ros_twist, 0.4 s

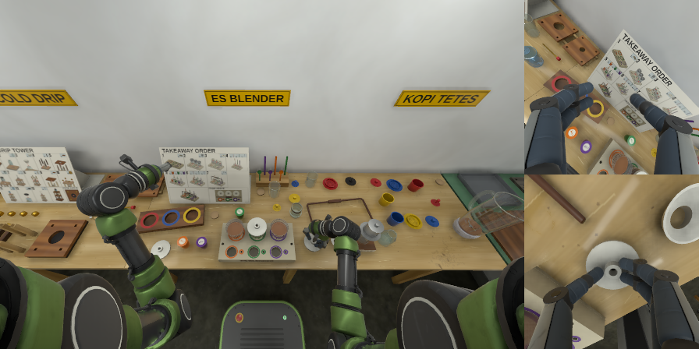R 415 -233 27, 0 0 -100, -57 -82 0, 22, tips 0 -20 145, 12 19 146, -12 19 147. L 522 365 365, 64 24 -73, 59 -77 26, 51, tips 0 35 145, 12 -34 146, -12 -33 146. Base. Head 0 52. Camera 108 0 896, 62 0 -78, 0 -100 0

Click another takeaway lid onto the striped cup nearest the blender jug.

right_twist: {linear: {x: 0.000, y: 0.000, z: 0.000}, angular: {x: 0.00, y: 0.00, z: 0.00}}
right_gripper: {position: 0.003}
right_thumb: {thumb_x: 0.000, thumb_y: 0.002, thumb_z: 0.000}
right_index: {index_x: 0.000, index_y: -0.008, index_z: -0.001}
right_middle: {middle_x: 0.000, middle_y: -0.001, middle_z: 0.000}
left_twist: {linear: {x: 0.000, y: 0.000, z: 0.000}, angular: {x: 0.00, y: 0.00, z: 0.00}}
left_gripper: {position: 0.052}
left_thumb: {thumb_x: 0.000, thumb_y: 0.000, thumb_z: 0.000}
left_index: {index_x: 0.000, index_y: 0.000, index_z: 0.000}
left_middle: {middle_x: 0.000, middle_y: 0.000, middle_z: 0.000}
cmd_vel: {linear: {x: 0.000, y: 0.000}, angular: {z: 0.000}}
head: {pan: 0.00, tilt: 0.00}
